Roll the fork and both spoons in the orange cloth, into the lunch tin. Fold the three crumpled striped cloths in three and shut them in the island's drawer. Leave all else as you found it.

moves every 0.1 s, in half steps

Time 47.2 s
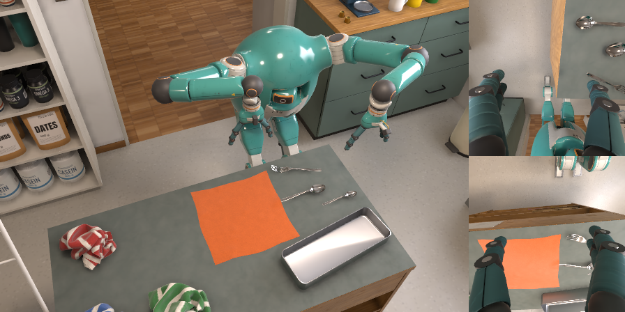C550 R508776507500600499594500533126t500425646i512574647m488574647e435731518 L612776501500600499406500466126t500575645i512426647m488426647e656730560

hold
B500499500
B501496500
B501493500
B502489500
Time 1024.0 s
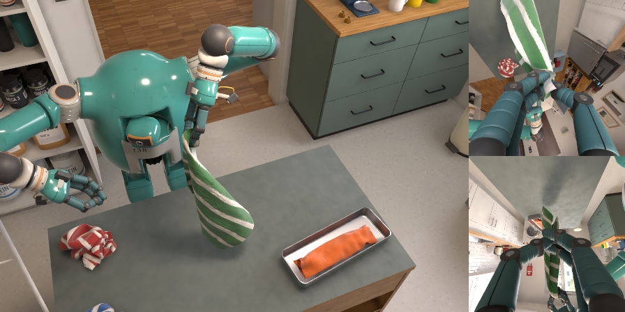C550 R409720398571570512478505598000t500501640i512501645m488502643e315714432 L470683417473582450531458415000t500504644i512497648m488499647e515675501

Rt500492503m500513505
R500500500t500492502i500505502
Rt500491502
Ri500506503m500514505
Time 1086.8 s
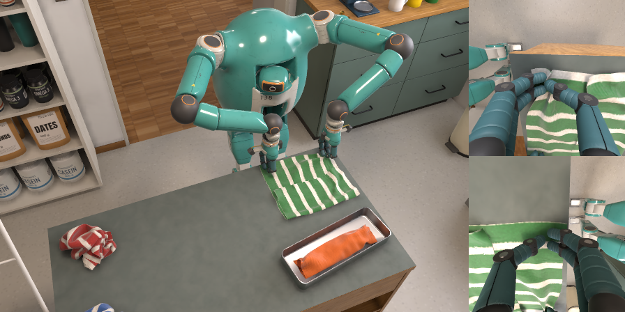C550 R526808497500600499467501594001t500489644i512509645m488507645e455727490 L583809514500600499534499406000t500505641i512491644m488492644e635713553

Rt500502501i500498501m500497501
Rt500503501i500497501m500496501
R499506504t500504500i500496500m500495500 L498504502i500515494
R497506507t500505500i500495500m500495500 L498504509
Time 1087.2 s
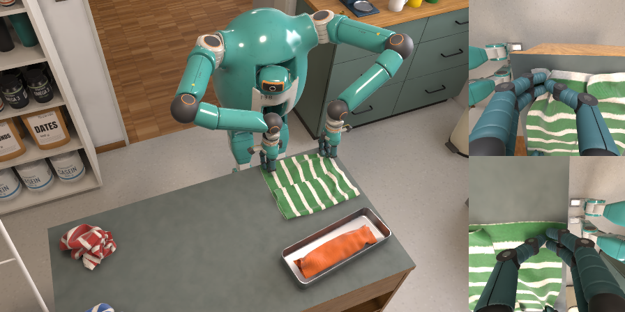C550 R526808497500600499467501594000t500490646i512506647m488505647e455726490 L583809514500600499534499406000t500505641i512492644m488493644e635713553

R496506509t500501499i500495500 L496504513t500484491
R496504511i500495500 L495504517m500514493
R494504513t500512495i500493497m500491496 L494504520
R494504513t500523489i500488493m500485492 L494504520
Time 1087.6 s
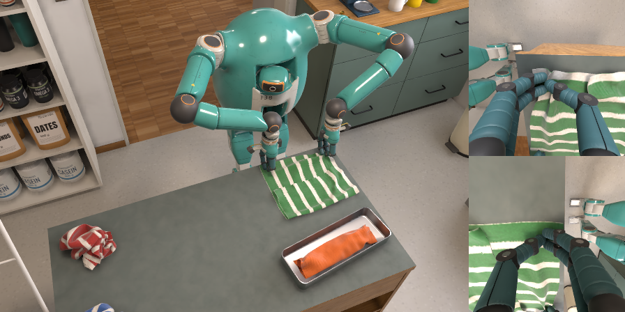C550 R525808499500600499467501594000t500490646i512500646m488500647e455726490 L582809516500600499534499406000t500505641i512492644m488493644e636712553

R494502513t500528484i500484489m500481488 L494504520
R496502511i500484490 L494504520
R498502509t500522486m500484490 L494504520
R498502509t500521487m500485491 L494504520
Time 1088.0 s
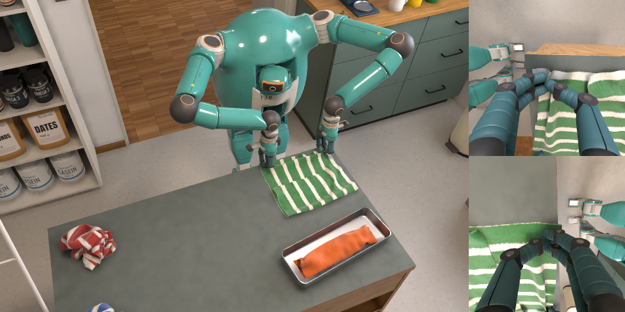C550 R524808501500600499467501594000t500498643i512499645m488496644e454727490 L581809519500600499533499406000t500505641i512492644m488493644e636712554

R496502509 L494504520
R496502509 L496504519
R498502509502500500500 L497504515
L498504509
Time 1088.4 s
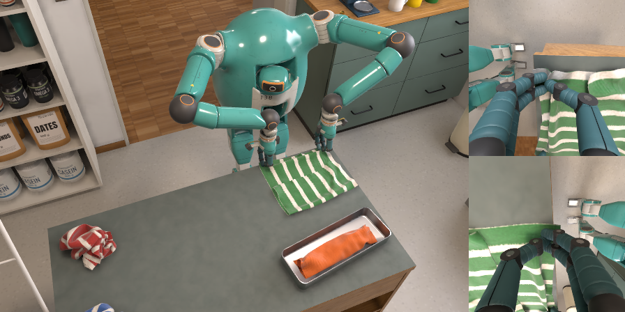C550 R524809503500600499467501594000t500498643i512499644m488496644e454727490 L580809522500600499533499406000t500505641i512492645m488493644e636712554

hold
hold
R500496502496500499500 L499496504
R501490504491500496500 L498490502500500500500
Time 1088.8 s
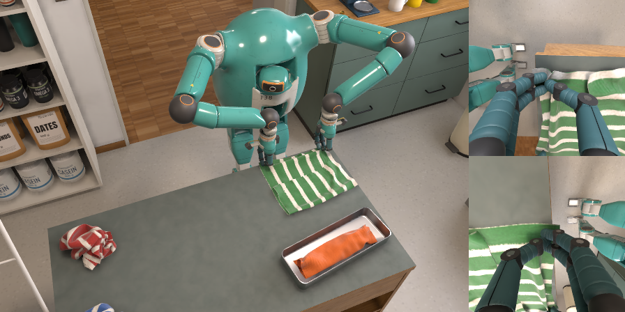C550 R524808503501600498467502594000t500498643i512499644m488496644e454727490 L580808523500600499533499406000t500505641i512492645m488493644e636711554

R501486504487500496500 L498486500t500483491i500515493m500514493
R500484502487500496500 L498484498498500498500
R500488502489500496500 L499486496
R500488502491500496500 L499486496498502500500m500515493
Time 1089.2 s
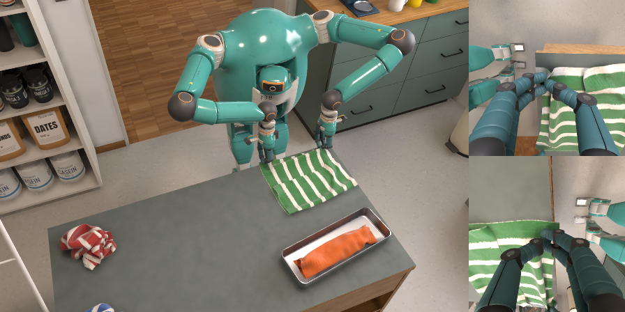C550 R524805504504599489467512594000t500498643i512499644m488496644e453725490 L580805522501600498533498406000t500505642i512492645m488493644e636709555

R500492502493498497500t500506498i500497499m500500499 L500492498t500483490
L500498500500500500500i500516492
Rt500505498i500498499
Rt500501499i500500499m500501499
Rt500499500i500501500m500502500
Ri500501500m500502501
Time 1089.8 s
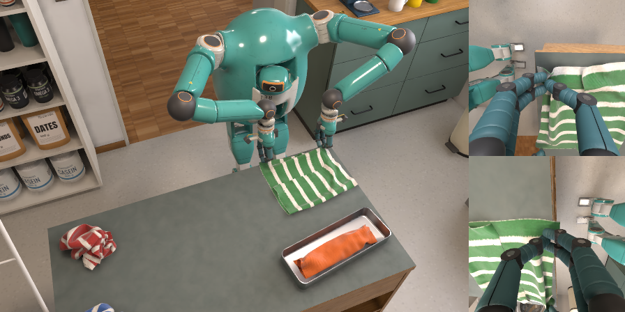C550 R524804504505599487466514593000t500497644i512502645m488501645e453724490 L580804522501600497533497406000t500505642i512492645m488493645e636709555

R500502500t500498500i500501500m500503501
Rt500498500
hold
R500502502t500498500
Ri500501501m500503501
Rt500498500i500502501
Rt500496501i500504501m500506502
R498500502498502500500t500487502i500513502m500515503
Rt500477502i500523502m500524503
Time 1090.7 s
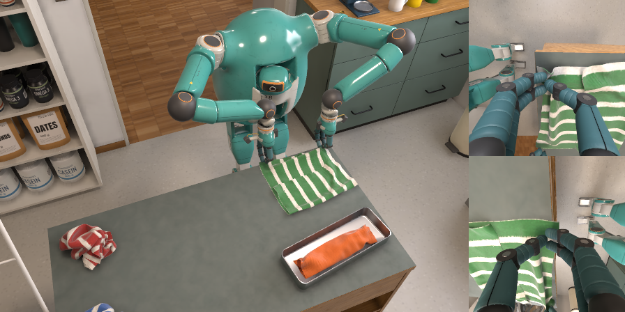C550 R524804504505599486467515593003t500489644i512509647m488509647e453725490 L580804522501600497533497406000t500505642i512492645m488493645e636709555

R501498504498500500500t500478501i500523501m500524501
R501498504498500498500i500515500m500515500
R499500504498500498500t500494500m500507499
R499500504498500498500t500499500
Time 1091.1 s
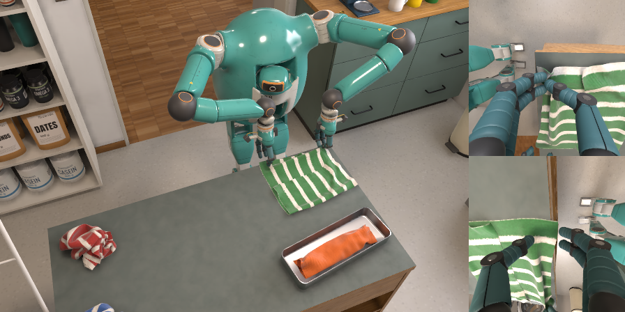C550 R524804505506599484467517593039t500471645i512527647m488527647e453725490 L580804522501600498533497406000t500505642i512492645m488493645e636709555

R499500504496500501500
R501500504496500501500i500499500
R500498502t500501500m500499500
R498498502498500498500
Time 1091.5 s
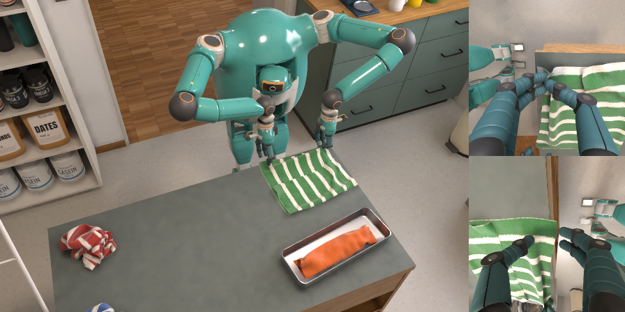C550 R524804506506598482467519593038t500472645i512527647m488527647e454725490 L580804522501600498533497406000t500505642i512492645m488493645e636709555

R499500504
R499500504498500500500m500499500
R500500502
hold
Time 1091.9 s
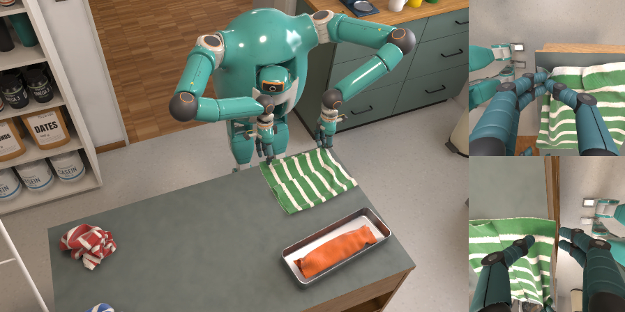C550 R524804506506598481467520592037t500472645i512526647m488526647e454725490 L580804522501600498533497406000t500505642i512492645m488493645e636709555

hold
hold
R496506503491500496500
R493510507482500493500
R493512507480500492500
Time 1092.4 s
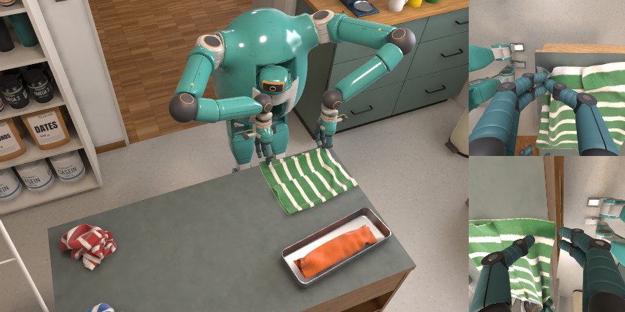C550 R523805507509596475468527591037t500472645i512526647m488526647e454726490 L580804522501600498533497406000t500505642i512492645m488493645e636709555

R495512505480502492500
R496512503485502495500e510514498
R500512502489500496500
R502512500
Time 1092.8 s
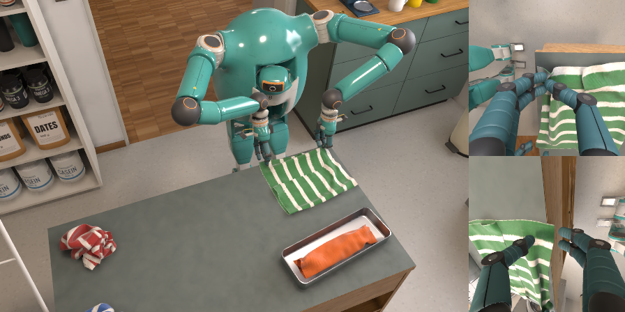C550 R523807507513592463470539587037t500472645i512526647m488526647e455730490 L580804522501600497533497406000t500505642i512492645m488493645e636709555

R501514496
R502510491
R502506491
R504502489
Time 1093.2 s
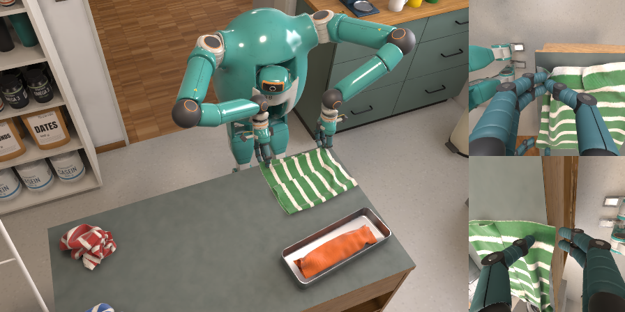C550 R523809506513592463470539587037t500472645i512526647m488526647e455732490 L580804522501600498533497406000t500505642i512492645m488493645e636709555

R504502487
R502500489
R501498494
R501494496
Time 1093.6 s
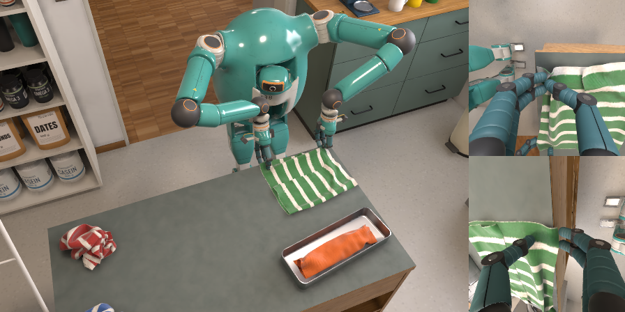C550 R524809504513592463470539587037t500472645i512526647m488526647e455731490 L580804522501600498533497406000t500505642i512492645m488493645e636709555

R502490498
R502484500
R502484500
R500490500
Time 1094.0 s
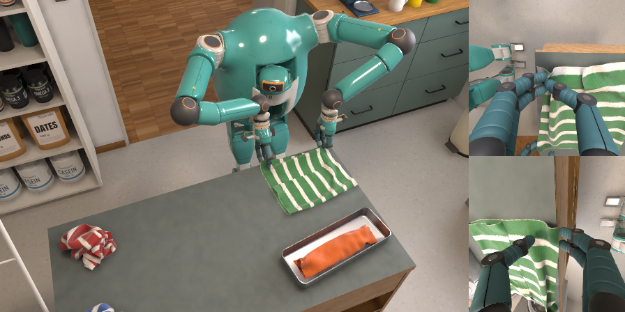C550 R524807503513592463470539587037t500472645i512526647m488526647e454729490 L580804522501600498533497406000t500505642i512492645m488493645e636709555

hold
hold
hold
R502500498502500500500t500504501i500494500m500495500
R501500496504500501500
